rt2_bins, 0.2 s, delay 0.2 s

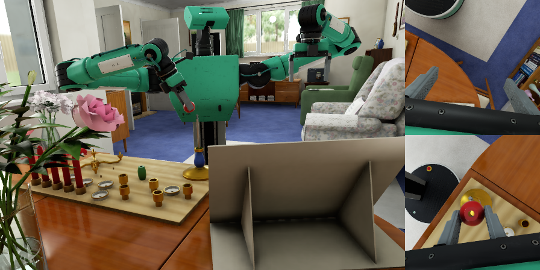R 464 -23 273, -21 42 -88, 90 44 0, 38. L 352 406 344, 0 0 -100, 0 100 0, 110. Base. Camera 1427 134 427, -96 -11 -26, -10 99 -5

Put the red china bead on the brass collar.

0 125 133 126 129 128 128 193 128 128 128 128 128 128 0 128 128 128
